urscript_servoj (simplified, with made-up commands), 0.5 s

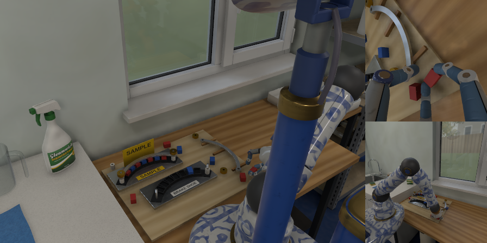R joints 84 46 24 122 64 21 35, 374 -296 43, 57 16 -80, -77 -21 -60, 31, tips 0 -22 147, 21 11 147, -21 12 147. Torso joints 567. Base. Camera -281 491 905, 69 -47 -55, -56 -83 1
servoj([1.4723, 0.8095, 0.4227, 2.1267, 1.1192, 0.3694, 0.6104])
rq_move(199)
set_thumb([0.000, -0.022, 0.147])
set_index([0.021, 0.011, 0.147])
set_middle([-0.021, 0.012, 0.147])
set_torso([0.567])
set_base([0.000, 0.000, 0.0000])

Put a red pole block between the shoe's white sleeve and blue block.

servoj([1.3862, 0.6270, 0.3491, 2.1521, 1.0091, 0.5138, 0.7972])
rq_move(226)
set_thumb([0.000, -0.021, 0.146])
set_index([0.015, 0.010, 0.145])
set_middle([-0.015, 0.011, 0.146])
set_base([0.000, 0.000, 0.0002])
